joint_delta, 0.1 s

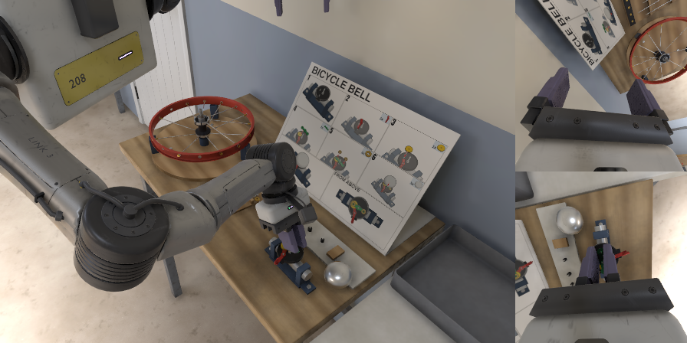R joints 70 12 -101 94 -136 87 114, 506 1 918, 41 -18 -90, -40 -92 0, 11. L joints 159 -13 136 135 49 45 -145, 334 377 1239, 15 -7 -99, -92 -37 -12, 94. Torso joints 432. Base. Camera 695 -477 1539, -38 66 -65, 87 49 -1

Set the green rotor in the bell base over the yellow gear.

R495499497495495495500498
